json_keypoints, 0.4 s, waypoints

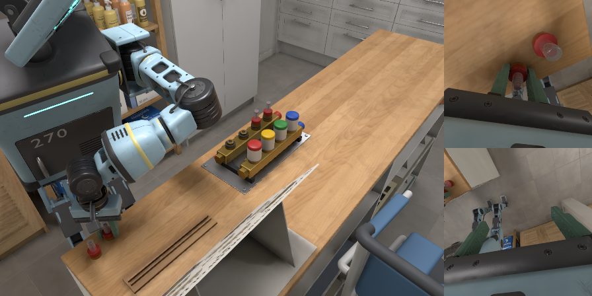R 307 -394 345, 0 0 -100, 0 -100 0, 110. L 363 -31 18, 0 1 -100, -56 -83 -1, 29. Base. Camera 989 -93 763, -62 43 -65, 59 80 -3
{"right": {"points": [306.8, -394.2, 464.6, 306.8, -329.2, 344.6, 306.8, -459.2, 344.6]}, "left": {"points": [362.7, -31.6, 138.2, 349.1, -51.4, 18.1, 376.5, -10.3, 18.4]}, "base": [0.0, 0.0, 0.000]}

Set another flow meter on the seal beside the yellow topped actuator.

{"right": {"points": [306.8, -393.7, 465.1, 306.8, -328.6, 345.1, 306.7, -458.6, 345.0]}, "left": {"points": [358.6, -3.7, 158.2, 354.4, -12.0, 38.2, 362.8, 6.2, 38.3]}, "base": [0.3, -0.6, -0.001]}
